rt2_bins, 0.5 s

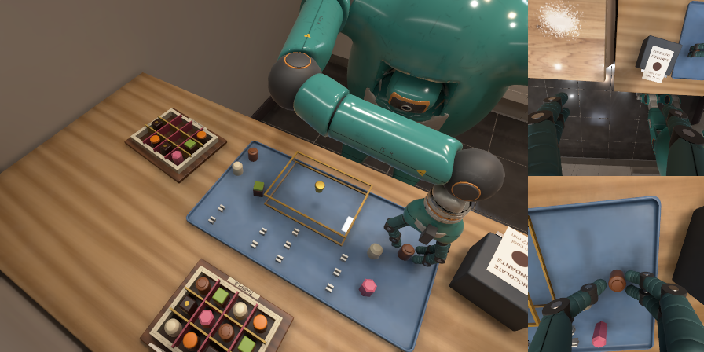R 453 127 37, 1 0 -100, 4 100 0, 26, tips 0 -22 145, 12 21 146, -12 21 147. L 341 440 295, 0 0 -100, 0 -100 0, 126, tips 0 75 145, 12 -74 147, -12 -74 147. Base. Camera 816 25 614, -51 -32 -80, -52 85 -1

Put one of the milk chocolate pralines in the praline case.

0 128 128 127 128 128 128 225 128 132 128 128 123 128 128 122 128 128 128 128 128 128 128 0 128 128 128 128 128 128 128 128 128 128 128 128
